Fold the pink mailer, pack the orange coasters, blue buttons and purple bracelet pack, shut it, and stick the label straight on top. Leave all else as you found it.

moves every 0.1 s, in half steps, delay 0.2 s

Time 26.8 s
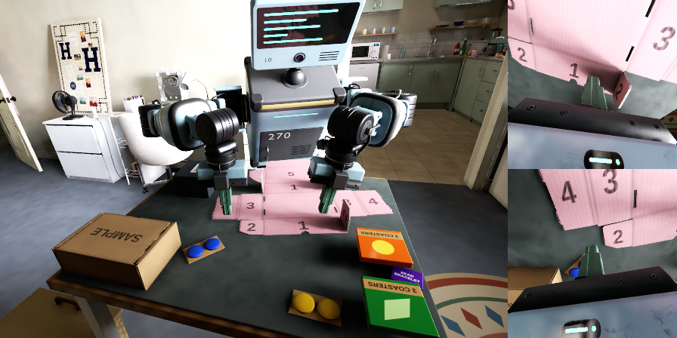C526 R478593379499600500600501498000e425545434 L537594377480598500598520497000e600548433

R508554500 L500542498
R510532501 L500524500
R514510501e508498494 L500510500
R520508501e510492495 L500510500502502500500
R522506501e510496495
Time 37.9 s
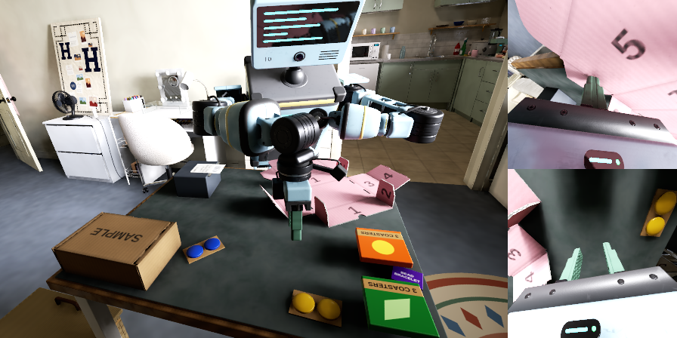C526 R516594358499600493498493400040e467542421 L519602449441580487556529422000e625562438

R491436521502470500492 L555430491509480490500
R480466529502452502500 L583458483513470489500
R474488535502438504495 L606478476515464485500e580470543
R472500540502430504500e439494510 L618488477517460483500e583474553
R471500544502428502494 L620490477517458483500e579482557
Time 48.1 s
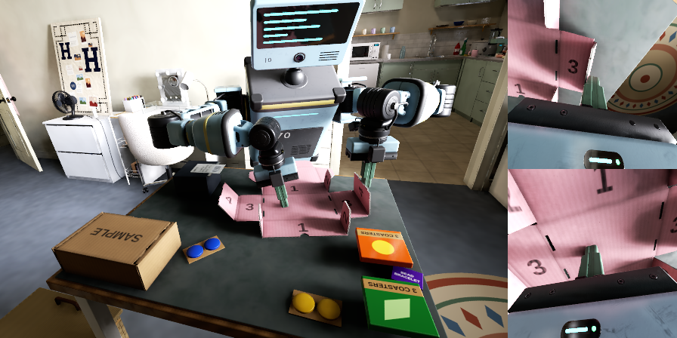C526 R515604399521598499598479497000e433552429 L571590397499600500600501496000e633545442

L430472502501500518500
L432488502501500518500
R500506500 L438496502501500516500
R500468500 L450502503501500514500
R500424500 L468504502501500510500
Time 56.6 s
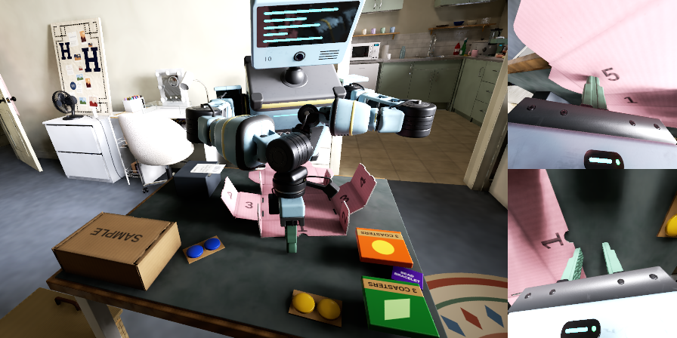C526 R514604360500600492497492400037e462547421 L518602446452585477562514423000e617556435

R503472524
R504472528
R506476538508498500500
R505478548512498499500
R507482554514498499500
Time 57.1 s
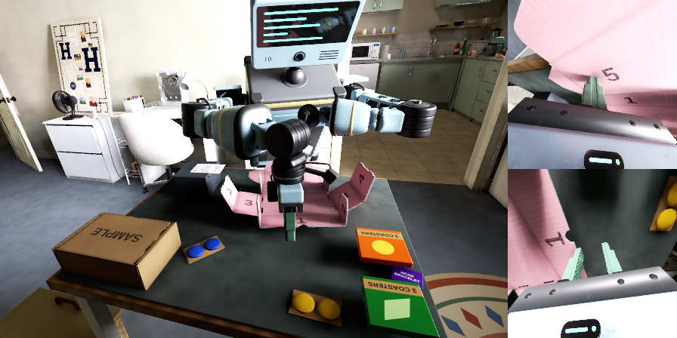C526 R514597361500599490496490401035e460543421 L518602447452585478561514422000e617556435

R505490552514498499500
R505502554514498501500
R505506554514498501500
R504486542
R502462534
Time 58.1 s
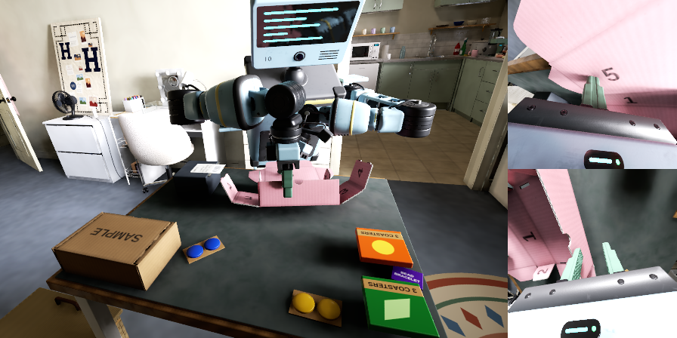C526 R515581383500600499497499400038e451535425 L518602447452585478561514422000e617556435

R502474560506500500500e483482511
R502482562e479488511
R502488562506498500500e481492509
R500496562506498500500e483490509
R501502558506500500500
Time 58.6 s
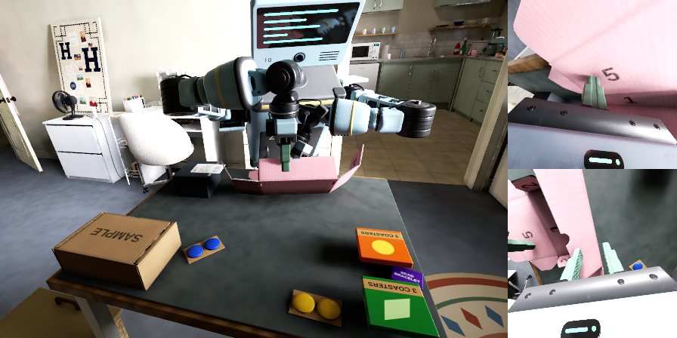C526 R515572396501600501496501400038e446529428 L518602447452585477562514422000e617556435

R501508554506500500500
R501512550506498500500
R499514546504498500500
R500514540
R498512530
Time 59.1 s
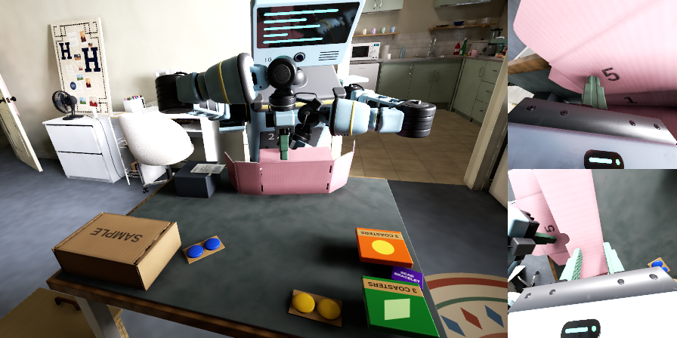C526 R516571413501600506497506400039e443527430 L518602447452585477562514422000e617556435

R499512524
R499512514
R498514504502500500500
hold
hold
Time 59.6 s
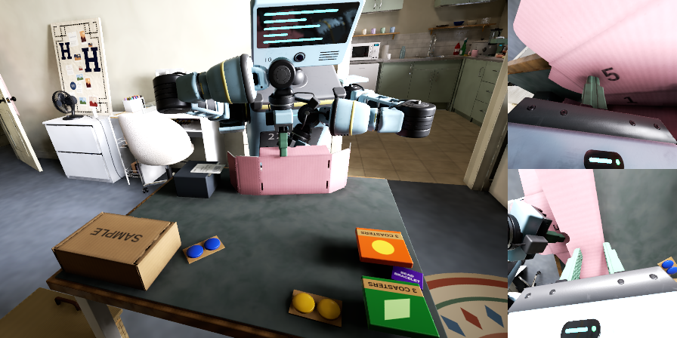C526 R516572420501600506497506400040e441527430 L518602447452585477562514422000e617556435

R498516498
hold
Re500498500 Le498500502
L500516494
Re498496498 Le500498504
hold
Re498494498 Le500494504
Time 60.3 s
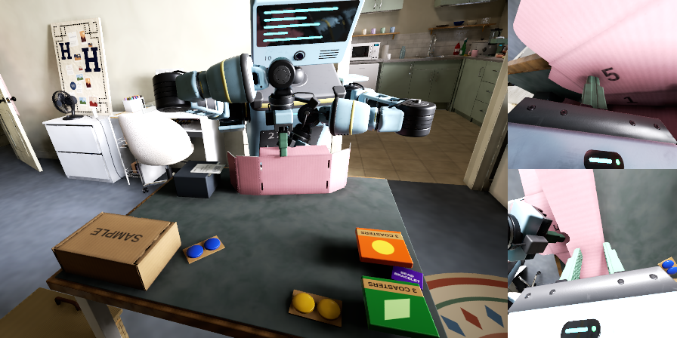C526 R516572420501600506497506400040e441526431 L518602447452585477562514422000e617556435

R498518498e498492500 Le500494506
Re498488500 Le500492506
Re500490498 Le500494506
Re500490498 Le500492508
R498518496e500488498 Le500490508
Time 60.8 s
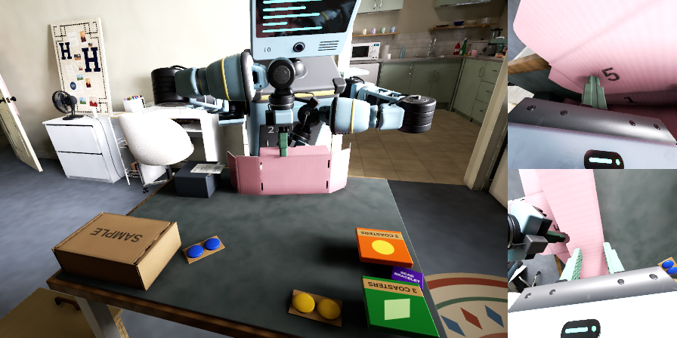C526 R516572421501600506497506400040e441522431 L518602447452585477562514422000e617553437

Re500486498 L500518494e500490508
Re500486498 Le497490510
Re502484500 Le497488510
Re502484500 Le497488510
Re502486500 Le497490510
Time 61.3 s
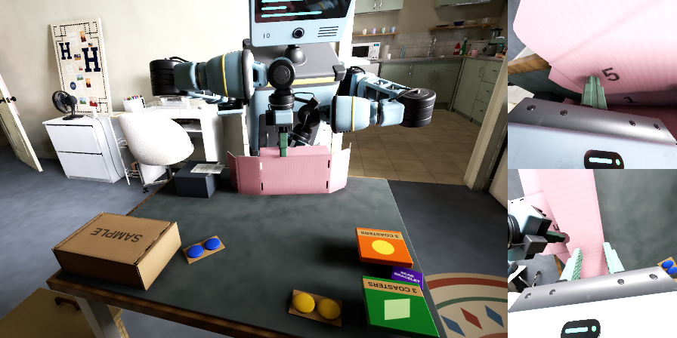C526 R516572420501600506497506400040e440517431 L518602447452585477562514422000e618548439

R498520498e502488500 Le497490512
Re504486500 Le495488512
Re504486500 Le495488512
Re506486500 Le495488514
Re506484502 Le495484516
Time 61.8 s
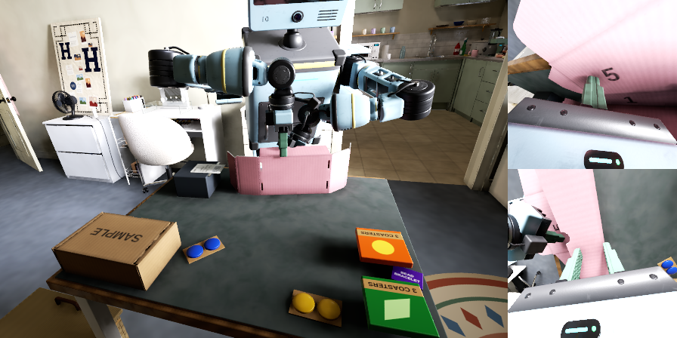C526 R516572420501600506497506400040e441510432 L518602447452585477562514422000e618543442

Re508482504 Le493480516
Re508482504 Le493480518
Re510482507 Le491480519
R498518498e512480509 Le489476519
Re514480509 Le489474521
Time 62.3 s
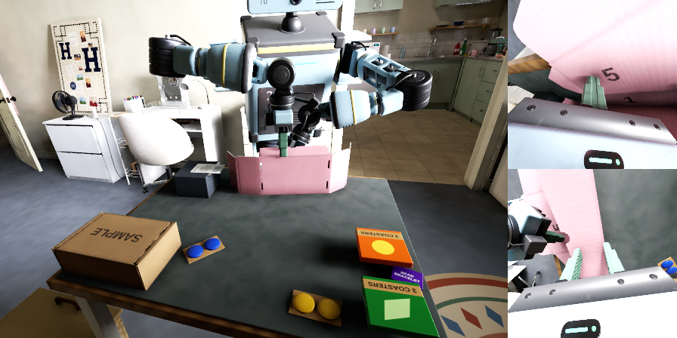C526 R516572420501600506497506400039e442503433 L518602447452585477562514422000e617536446

Re513482511 L500516494e487476521
Re511486511 Le489480519
Re512492509 Le489486515
R498516498e510494507 Le489490513
Re508496506 L500514494e489492511
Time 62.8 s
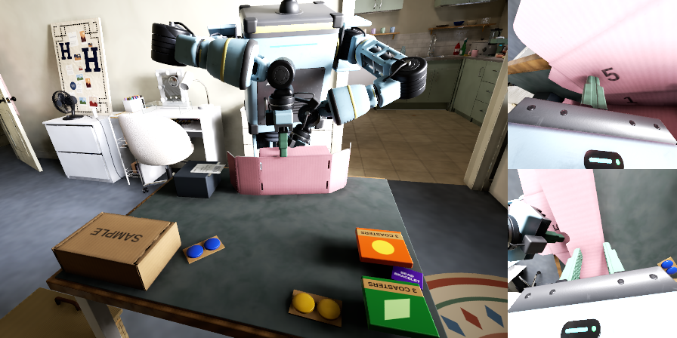C526 R516572420501600506497506400039e445496436 L518602447452585477562514422000e615528451

R498514500502500500500 Le491494510
R498514500
hold
hold
hold
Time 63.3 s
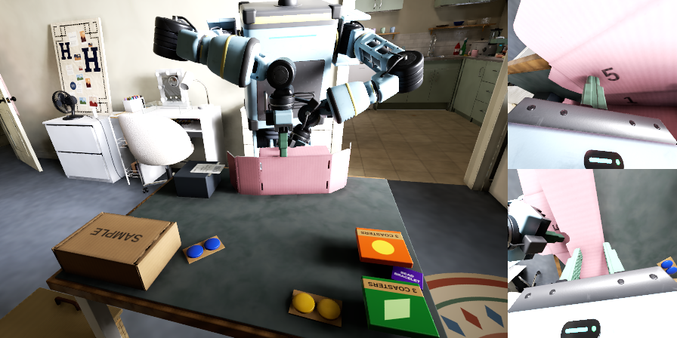C526 R516572420501600506497506400039e446493438 L518602447452585478562514423000e614524454

R498516500 L527490516489524483500
L556470535478550469500
L568466530470564462500e495394480
L569480516468568460500
L570492504468570458500
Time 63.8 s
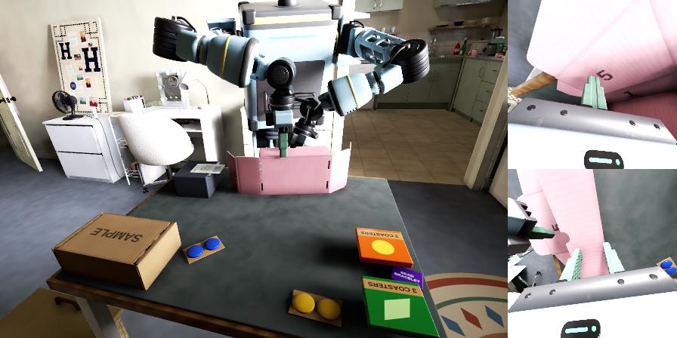C526 R516572420501600506497506400039e446493438 L526598452459589479542497409000e615517452

L572500498469570456500e490444495
L571500492468570458500e518482503
L569500492468568460510e536508508
L567502490468568460506e543520513
L563500486468566460500e547524517
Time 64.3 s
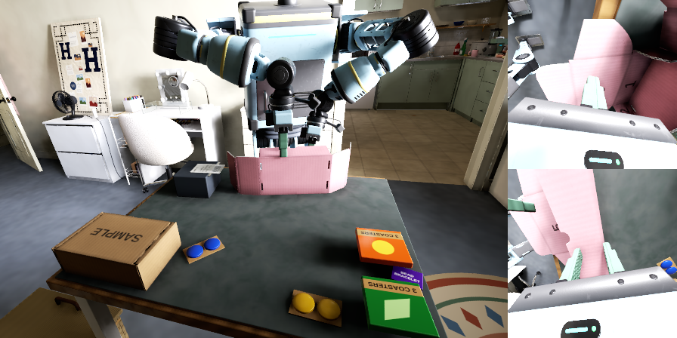C526 R516572420501600506497506400039e446492438 L545597453479593471471466411000e614499450

L559500483470562462507e551528519
L555502481472562464514e559532526
L553502479474560464500e562534530
L553500477472560464507e564532536
L551502479472560464500e568532544
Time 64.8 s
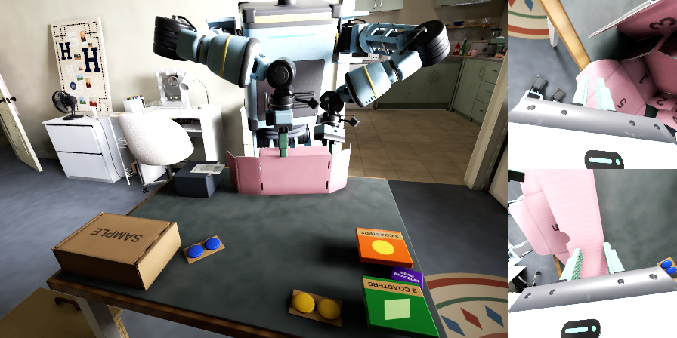C526 R516572420501600506497506400039e446492438 L561597449488588455416467457016e627506455

L551500479472560466507e571526552
L553500477474558468500e575518557
L556500473478554471495e576510563
L559500459485544481500e578498573
L559500447492534492500e570490574
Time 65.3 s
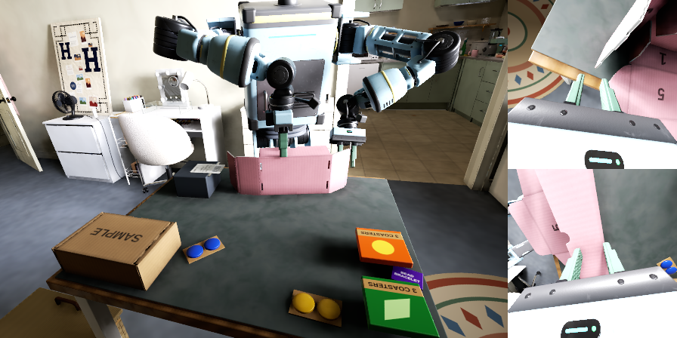C526 R516572420501600506497506400039e446492438 L576597444485579441401493515030e646513467

L537502442498522498500e541498549
L509504444500512500500e509502511
L496502464
hold
L498500498500500502500
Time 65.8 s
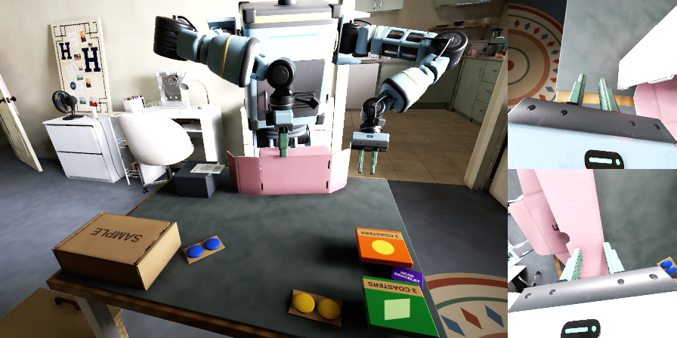C526 R516572420501600506497506400039e446492438 L585598430476577441407500538025e660513481

hold
L500500500500500500500
L496500500500500500511
L478494499500506500500
L458490498502510500521
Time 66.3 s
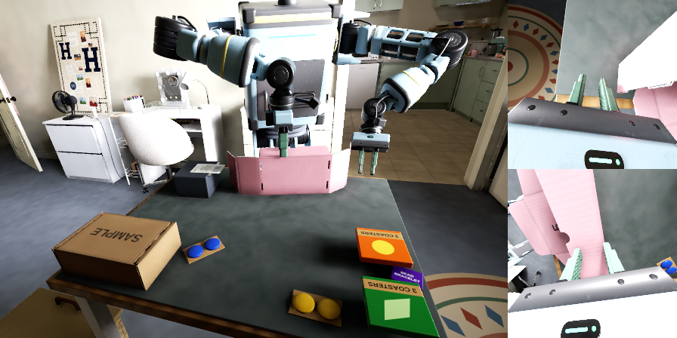C526 R516572420501600506497506400039e446492438 L585597430475577441408500538025e659512480

L448490497502516502500
L448494499500522502506
L450498501500528502500
L448498501500530502500
L444500505500528502500
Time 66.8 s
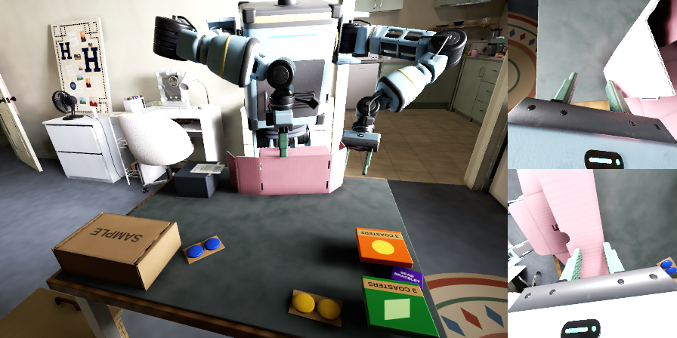C526 R516572420501600506497506400039e446492438 L573595430466577446414498551053e655511475

L442500507500522500500
L444500507
L447500507502498500500
L452500501502488502500
L460500494500480500500
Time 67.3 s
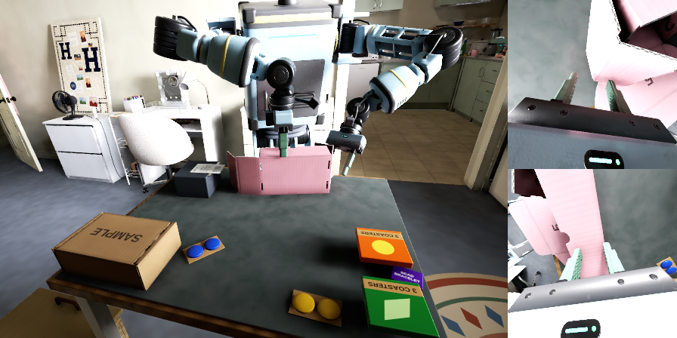C526 R516572420501600506497506400039e446492438 L558595432457577453425498566053e646510467

L471502490498470500500
L479502487498460500496
L485502485500454498500
L491500483500452498495
L495502482500450498500
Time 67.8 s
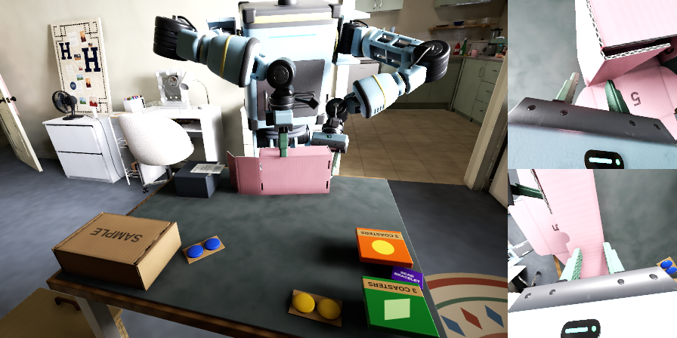C526 R516572420501600506497506400039e446492438 L549595430471577443410498544049e636519461

L499502480500452498491
L501502480500454498500
L505502478498458498490
R498518504 L509502479498470498500
R500520506 L509502479500486500490
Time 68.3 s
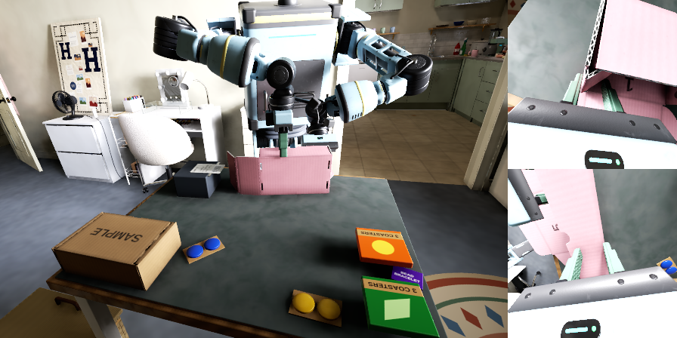C526 R516572420501600506497506400039e446492438 L549595426499577437400500501030e623527458

R500520508 L511502477500500500490
R499522510 L510502475498510500490
L509502477498514500490
L507502478498512500492
L505500482498506498493
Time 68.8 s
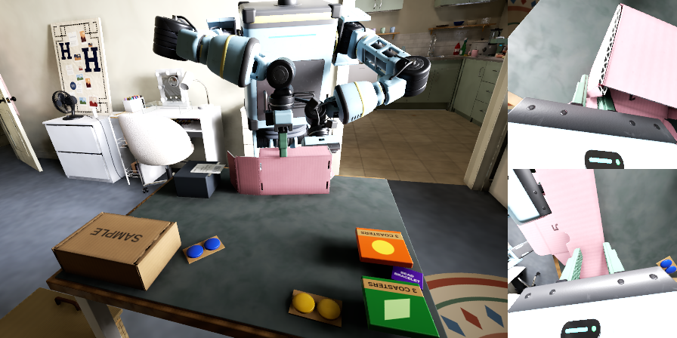C526 R516572420501600505496505400039e446492438 L551596423502578437400500497015e621528458

L505500484498500498494
L505500484498498500495
L503500484498496498495
L503500484498496498500
hold
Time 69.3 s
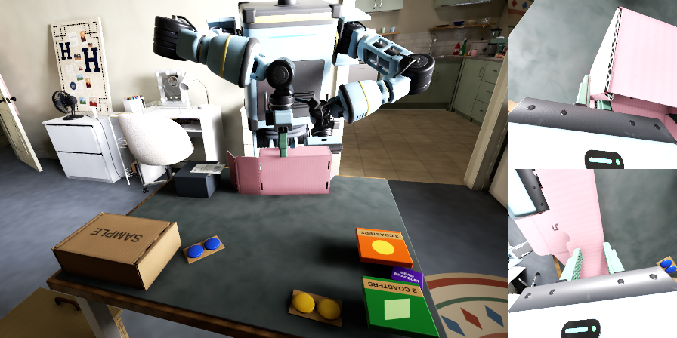C526 R516572420501600505496505400039e446492438 L551596422497578437400499503009e624527459

hold
hold
hold
R493498510
R483476511506498500493
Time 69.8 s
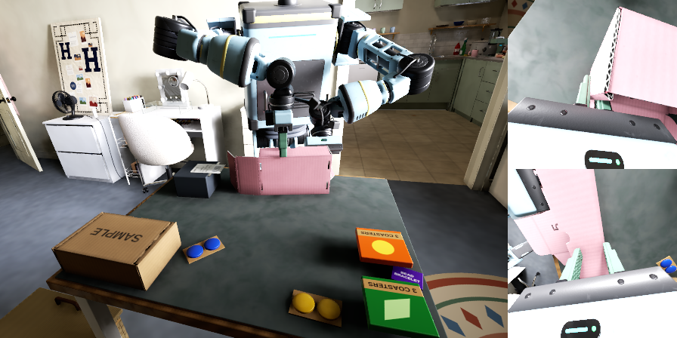C526 R516572420501600505496505400040e446492438 L551596422498578437400500503009e624527459

R466464506
R445468509500500500479
R419486515 L500502504
R401502516500498500482 L500500504
R397512516502492500500 L500480502500498502500e504484496
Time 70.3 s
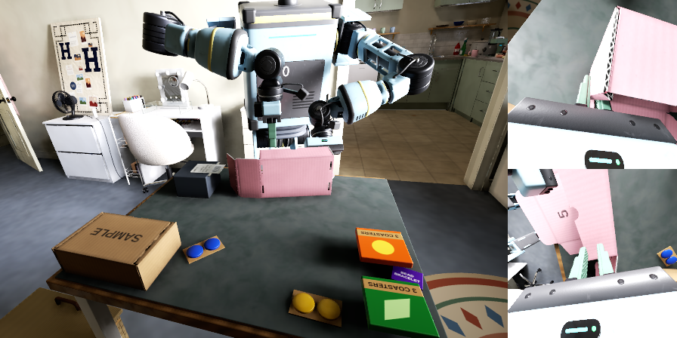C526 R507565423501600507497507400016e438489441 L551595420500577436400500501008e623527458

R403516516500482500500 L498456500502492508500
R417516515498466500500 L496446498503478522500
R429518514500450500500e452504539 L490450497502464538500
R441520511500438500500 L484462495501454546500
R447520507498430500500 L478474493503450550500
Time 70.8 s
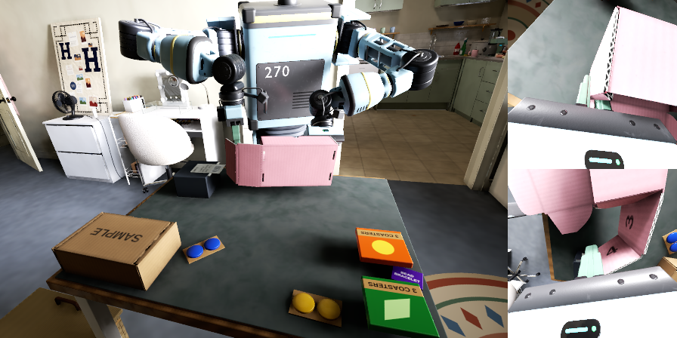C526 R483568427501600506511506401000e416491454 L551587420499577437401493493008e625524458

R449524509498426500500 L467480490501448556495
R449526509498424500500 L463486488500448560493
R449528509500424500500e472508532 L457490487500448564491
R449528511500424500500e474506533 L455490485500448566490
R449530513500424500500e474510535 L449486483500448570490
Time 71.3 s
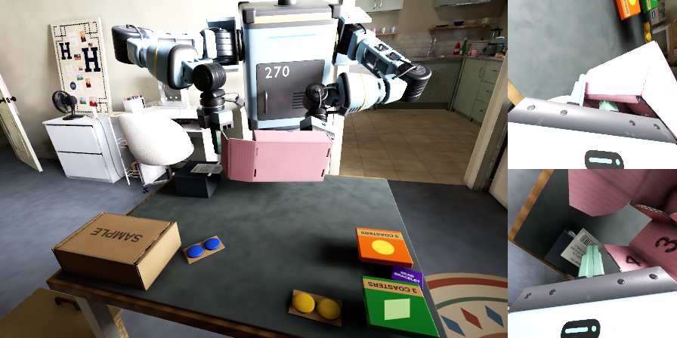C526 R468573429500600502574502433000e406493464 L544582418497578437429454447026e622533460

R447538517502424502500e476514533 L447482479499444576490
R445542519504424504500 L444474473501438588490
R442550525504430508500 L444472471502430602490
R456550527506454508500 L442468466505422617460e487562547
R515492491498514498510 L513510511505516484460e512494499
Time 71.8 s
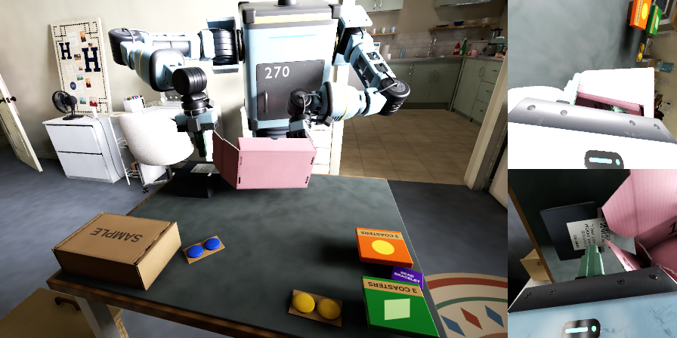C526 R457574429504600498599496490000e398494475 L534584416500575434461440431042e609544463

R536456470494528496505
R517478489498510500500
hold
hold
L498500502502498506500
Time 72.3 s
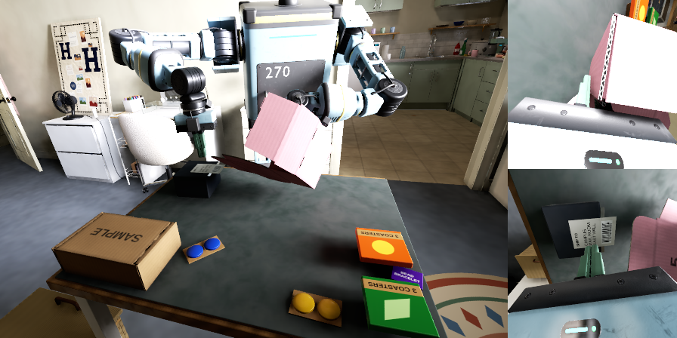C526 R457574428504600497600496496000e398494476 L533584415502574433462439431009e607544462

hold
hold
hold
hold
hold
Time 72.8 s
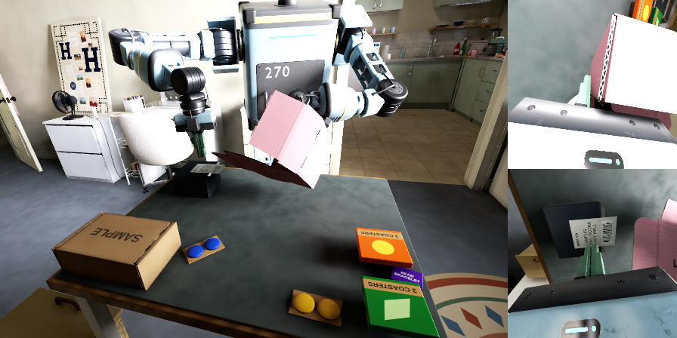C526 R456574428504600497600496496000e397494476 L532584415500575434465438429009e608545463

hold
L494488496501490520500
L488476491502478540500
L487474489501474548500
L485474487501474548500
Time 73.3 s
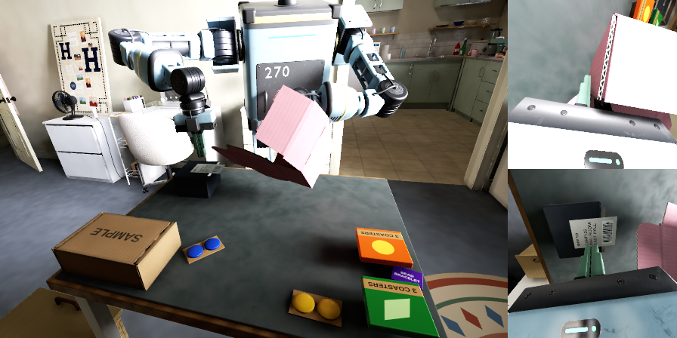C526 R456574428504600497600496496000e397494476 L532583415498575434471437428008e608545464

L479480487503472546500
L475488488504470542500
L471496488504466540500
L467500488504464538500
L467504488506462538500
